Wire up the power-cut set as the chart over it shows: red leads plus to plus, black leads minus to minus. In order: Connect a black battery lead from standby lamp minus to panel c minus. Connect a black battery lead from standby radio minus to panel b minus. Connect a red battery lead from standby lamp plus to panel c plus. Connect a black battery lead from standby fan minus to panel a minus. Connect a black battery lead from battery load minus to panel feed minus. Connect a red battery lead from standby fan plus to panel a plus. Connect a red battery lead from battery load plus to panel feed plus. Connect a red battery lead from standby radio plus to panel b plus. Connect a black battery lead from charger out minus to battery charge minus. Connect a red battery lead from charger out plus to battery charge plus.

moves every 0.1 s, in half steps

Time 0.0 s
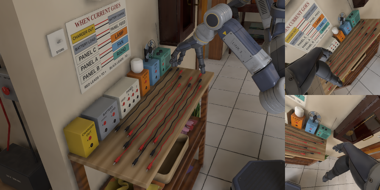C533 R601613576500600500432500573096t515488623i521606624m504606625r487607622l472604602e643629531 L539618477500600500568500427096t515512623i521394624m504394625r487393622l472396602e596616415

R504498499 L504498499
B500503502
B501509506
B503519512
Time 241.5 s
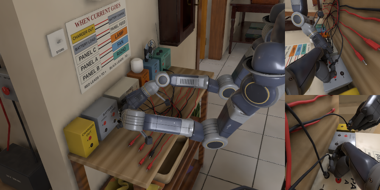C533 R468687511436566539448500415001t520534607i519556607m507545563r490544556l478541551e588665514 L465677473432563537452500412001t517465607i518442608m506454563r490457555l478458550e555668437

R499504503
hold
hold
hold
hold
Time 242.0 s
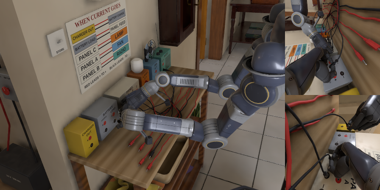C533 R468687511436566539448500415001t519534607i519556607m507545563r490544556l478541551e588665514 L465677473432563537452500412001t517465607i518442608m506454563r490457555l478458550e555668437

R499504503t500519487i502485491
R501502502t500509495i501493497
R502500499t500499500i499500500
R504498498t501498500i500501500
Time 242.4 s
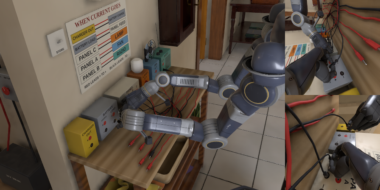C533 R468687511436566539448500415001t519534607i519556607m507545563r490544556l478541551e588666514 L465677473432563537452500412001t517465607i518442608m506454563r490457555l478458550e555669437

R507490496t501496500i500503500
R517482493t501495501i500505500
R531468490500504500500t499497500i499506500m500499504r500499502l500499501
R546454489497510499500m500499506r500498506l501498505 L504500503
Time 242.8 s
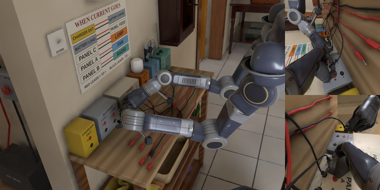C533 R471683510436565540447500415008t520530607i519561607m507545563r490543557l478541551e590667513 L465677473432563537452500412001t517465607i518442608m506454563r490457555l478458550e555669437

R563446496495518498500m500500506r500499504l500499504 L508510519498500496500
R576444507495526498500t499501500m500500506r500498506l501499503 L512524536495500491500
R577460534494530497500m500500505r500499504l500500502 L514536553493500486500
R572478559494532497500m499499504r500498503 L512544561489500483500
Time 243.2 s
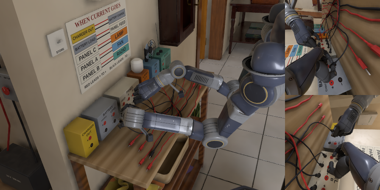C533 R486673512444568547433497426008t518530607i518563607m507544572r490541563l478539556e599672510 L467683480436568535452501412001t517465607i518442608m506454563r490457555l478458550e556668439

R567492576494532497500i499501500r500500502l500500502 L501540549490500485500t500490494i502511493
R564498584494530497500r500500502 L489528526494500489500t501487493i503513492
R560498584494530497500m500500501l501500502 L486516512496500493500t501485491i503514490
R560498584495530496500 L489508506497500495500t502486492i503514491
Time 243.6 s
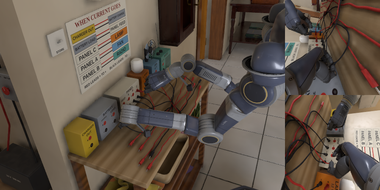C533 R500672530457572555418495443008t518530607i518564607m506543574r490540566l478539558e607675510 L465690488443576531452500412001t517465607i518442608m506454563r490457555l478458550e552666442

R562500583495528496500 L496504502t501491495i502510494m500500499
R562500583495528498500l500500501
R561500581495530498500 L502498499
R559498582494530497500
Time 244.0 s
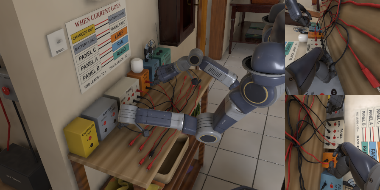C533 R514672548471575560408495462008t518530607i518564607m506543574r490540566l479539559e612676510 L465691488444577531452500412002t517465607i518443608m506454562r490457555l478458550e551665442

R560498584494528497500
R560498584494528497500
R559500582495528498500
R559498582496530497500
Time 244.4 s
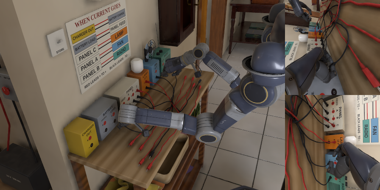C533 R527672567485578560402495482008t518530607i518564607m506543574r490540566l478539559e613676511 L465690488444577531452500412002t517465607i518443608m506454562r490457555l478458550e551665442

R562498583495530496500
R561500581494528497500
R559506582495528498500
R558514580495530498500
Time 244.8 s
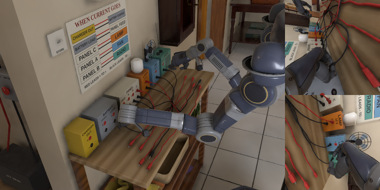C533 R541673585500581558400497505008t518530607i518564607m506543574r490540566l478539559e611675514 L465690488444577531452500412002t517465607i518443608m506454562r490457555l478458550e551665442

R553536571494530497500
R547554559494530497500
R536552542496524497500
R522538525499514498500
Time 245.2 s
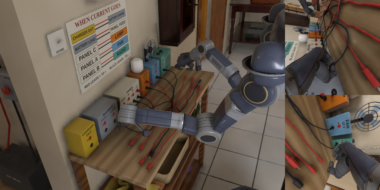C533 R551683598514584553403500525008t518530607i518564607m506543574r490540566l478539559e612675515 L465690488444577531452500412002t517465607i518443608m506454562r490457555l478458550e551665442

R513520511500508500500
hold
hold
hold
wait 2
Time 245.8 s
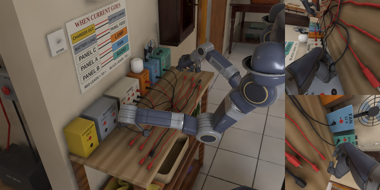C533 R552686600516584552404500529008t518530607i518564607m506543574r490540566l478539559e613676515 L465690488444577531452500412002t517465607i518443608m506454562r490457555l478458550e551665442

hold
R501498497
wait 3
L494502501497494495500
L488506502495490491500
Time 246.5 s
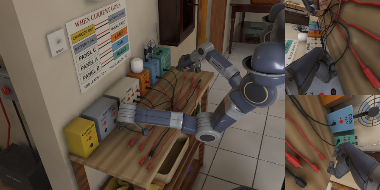C533 R552685600516584552404500529008t518530607i518564607m506543574r490540566l478539559e613676514 L464691488445579528455500411002t517465607i518443608m506454562r490457555l478458550e551664442

L488506504496492493500
L492502506
L494500505
L496502505t502490494m500500501
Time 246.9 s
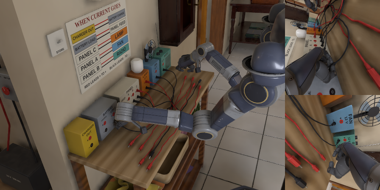C533 R552685600516584552404500529008t518530607i518564607m506543574r490540566l478539559e613676514 L462692490446580526457500410002t517465607i518443608m506454562r490457555l478458550e549663443

hold
L498498501
L500490500501500502500e499494507
L501482497502500504500e502496508
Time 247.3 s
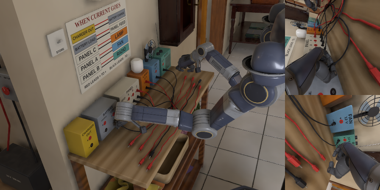C533 R552685600516584552404500529008t518530607i518564607m506543574r490540566l478539559e613676514 L461691490446580526457500410002t518465607i518443608m506454563r490457555l478458550e548662444

L499480498503500505500t501489494
L497484499503500505500t500487492i502511493
R499498498 L497488499t500484491i503513492
L497492499t500483489i503515491
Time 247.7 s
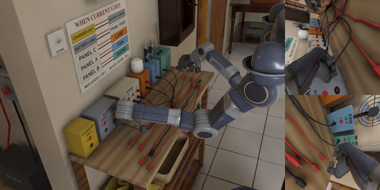C533 R552685600516584552404500529008t518530607i518564607m506543574r490540566l478539559e613676514 L461689490443578527456500410001t518465607i518443607m506454563r490457555l478458550e549662445

Lt501481488i503516489
Lt502479486i504518488
hold
L500498500
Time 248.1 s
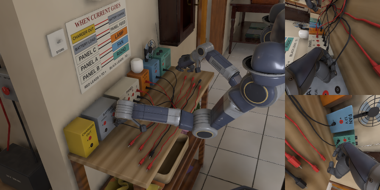C533 R552685600516584552404500529008t518530607i518564607m506543574r490540566l478539559e613676514 L461688490443578527456500410001t518465607i519443607m506454563r490457555l478458550e549662445

hold
hold
L497498499506498511500
L496496500510498519500
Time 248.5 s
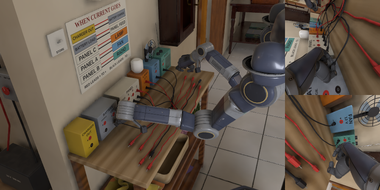C533 R552686600516584552404500529008t518530607i518564607m506543574r490540566l478539559e613676514 L460688490439574528457500410001t518465607i519443607m506454563r490457555l478458550e550663444

L495496503512500523500
L493496504511500521500
L488498504507498514500
L485498506
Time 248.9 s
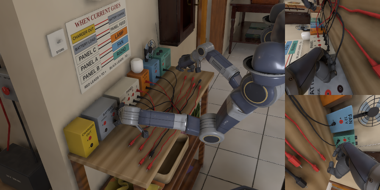C533 R552685599516584552404500529008t518530607i518564607m506543574r490540566l478539559e613676514 L459687491431565532457500409001t518465607i519443607m506454563r490457555l478458550e554666442

L483498507
L483500507
L485500506
hold
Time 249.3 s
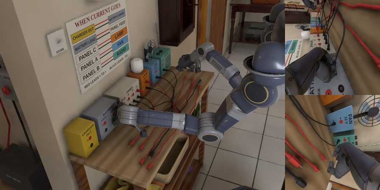C533 R552685599516584552404500529008t518530607i518564607m506543574r490540566l478539559e613676515 L458687492431565532457500409001t519465607i519444606m506454563r490457555l478458550e553665443

L488500504
Li503517490
L494502501
L501506497
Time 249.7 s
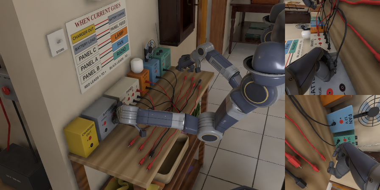C533 R552685600516584552404500529008t518530607i518564607m506543574r490540566l478539559e612676515 L457686492430564533458500409000t518459603i520449604m506454563r490457555l478458550e552665443

Lt502485491i502513493
hold
L502508499t502484491
Li503514492
hold
Lt502490494i502508495m500501503r500501502l500501502
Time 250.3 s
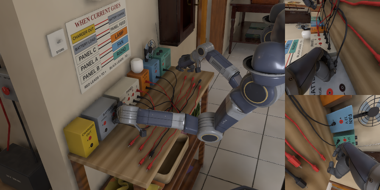C533 R552685600516584552404500529008t518530607i518564607m506543574r490540566l478539559e613676515 L457686492430564533458500409000t518459604i520450605m506454563r490457555l478458550e552665443

Lt501501499i500496500r500501504l500502503
Lt500510503i498488502m500501509r500502508l501502507
Lt500511504i498487503m500501505r500501505l500502505
Lt500509503i498488504l500501505
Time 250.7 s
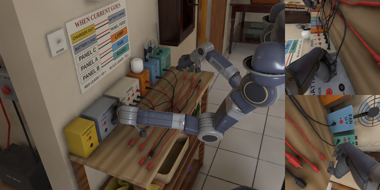C533 R552685599516584552404500529008t518530607i518564607m506543574r490540566l478539559e613676515 L457687491431564533458500409003t518466606i518440606m506456570r490459562l479460556e553665442

Lt500504500m500500502r500500502l500501504
R502498499 Li500499501m500500504l501500504
Li500501500r500500502l501500505
L501498502r500500502l500499504
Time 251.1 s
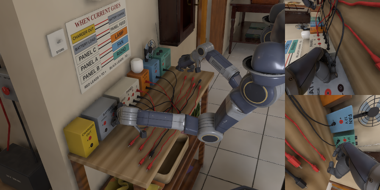C533 R552685599516584552404500529008t518530607i518564607m506543574r490540566l478539559e613676515 L457687491430564533458500409009t518470606i518435608m506456573r490459565l479462560e553665442

hold
L501496502r500501501
hold
hold
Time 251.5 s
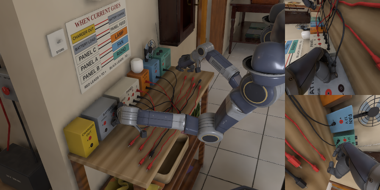C533 R552685600516584552404500529008t518530607i518564607m506543574r490540566l478539559e613676515 L457687492430564533458500409009t518470606i518436608m506456574r490460566l479461562e553665442

L502496499
Ll499500500
L502496499
L505496497498502496500l500500499
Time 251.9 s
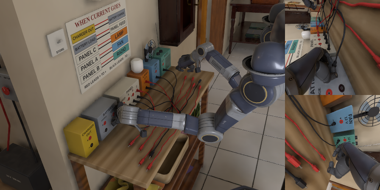C533 R552685600516584552404500529008t518530607i518564607m506543574r490540566l478539559e613676515 L458686492430564533458500409009t518470606i518436608m506456574r490460566l479461562e553665442

L509498495497502495500
L512498493496502493500l500500498
L514498493496504493500l500500498
L515496490496504493500
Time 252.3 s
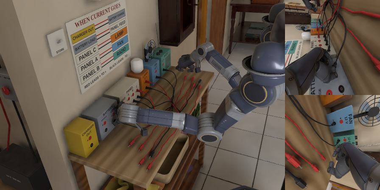C533 R552685600516584552404500529008t518530607i518564607m506543574r490540566l478539559e613676515 L460686491434568533456500410009t518470606i518436608m506456574r490460566l478461560e552665442

L515498490495504491500
L511500492496502493500
L509498495498502496500
L505498497
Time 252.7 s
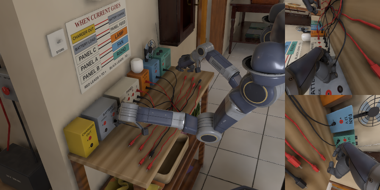C533 R552685600516584552404500529008t518530607i518564607m506543574r490540566l478539559e613676514 L462686489438572532454500411009t518470606i518436608m506456574r490460566l479461560e552665442

hold
hold
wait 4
L497502499502500504500
L494506501503500505500
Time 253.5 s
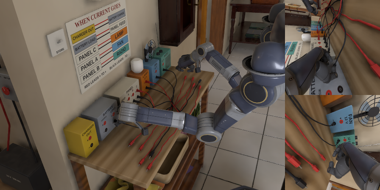C533 R552685600516584552404500529008t518530607i518564607m506543574r490540566l478539559e613676514 L462686489438571533454500411009t518470606i518436608m506456574r490460566l479461560e552665442

L494508501503500505500
L496508500503500505500
L498508501
L502506499
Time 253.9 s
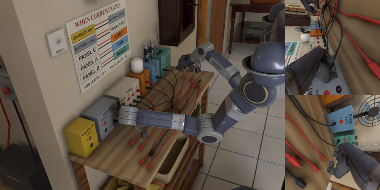C533 R552685600516584552404500529008t518530607i518564607m506543574r490540566l478539559e613676514 L461688490435569534454500411009t518470606i518436608m506456574r490460566l479461560e552665442

L502502499
hold
hold
Lt500496500i501504500
Lt500495500i501505500
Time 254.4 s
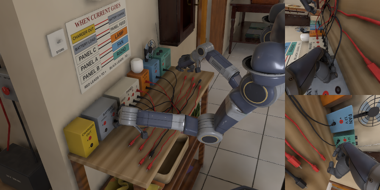C533 R552685600516584552404500529008t518530607i518564607m506543574r490540566l478539559e613676514 L461689490435568534454500411008t518469606i518437608m506456574r490460566l479461560e552666441

Li501505500
Li500505500
Li500505500
Lt500504500i500503500
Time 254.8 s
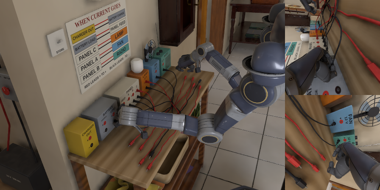C533 R552685600516584552404500529008t518530607i518564607m506543574r490540566l478539559e613676514 L461689490435568534453500411001t518466607i518442608m506456574r490460566l479461560e553666441

Lt500496497i501506496m500500499r500500499l500500499
Lt501488493i502511492m500500497r500500497l501500497
Lt502482490i504516488
Lt502485492i503514490m500500497r500500497l501499497
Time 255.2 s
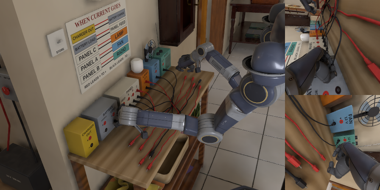C533 R552686600516584552404500529008t518530607i518564607m506543574r490540566l478539559e613676514 L461689490435568534454500411001t518466606i518443608m507456571r490460564l479461557e553666441

Lt501490494i502511493m500500497r500500497l501499497
Lt501493496i502508495m500500497r500500497
Lm500500497r500500497l500500498
Lm500500497r500500497l500500498
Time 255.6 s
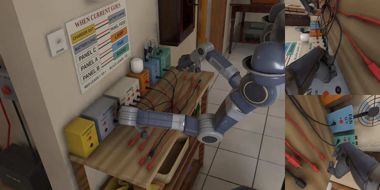C533 R552686600516584552404500529008t518530607i518564607m506543574r490540566l478539559e613676515 L461689490435568534454500411001t518466606i519443608m507456568r490460560l479460554e552666442

L498498501
L495496503m500500497r500499498l500499498
L490496503t500492495i501509494m500500497
L487496505t500490494i501511493
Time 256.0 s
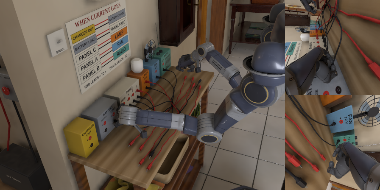C533 R552685599516584552404500529008t518530607i518564607m506543574r490540566l478539559e613676514 L460689490436569534453500412001t519466606i520443607m507456564r491460558l479459552e552665442

L483496507t500488493i502513492m500499498r499499499l500499499e489488513
L485498506t499486492i502515491e490488512
L487498505t499484492i504517490r500499499
L487498505t499482490i504518488r500498499
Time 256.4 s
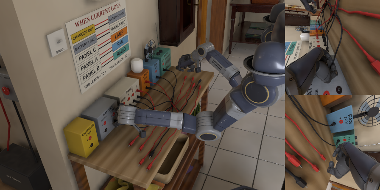C533 R552685599516584552404500529008t518530607i518564607m506543574r490540566l478539559e613675515 L460688491436569534453500412002t521466605i519443607m507455562r490459557l478458551e551664443

hold
L492498502i504518489
L496500500
hold
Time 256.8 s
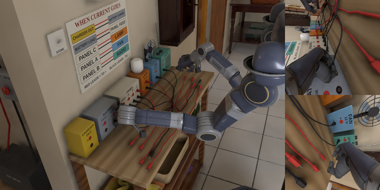C533 R552686600516584552404500529008t518530607i518564607m506543574r490540566l478539559e613676515 L460688491436569534453500412002t520466606i519443607m507455562r490457556l478458551e551664443

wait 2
L496500500t499490495i502510495
L497500499t500500499i500501500
L500498500t500502500i500499500
L504496498t500503500i500497500
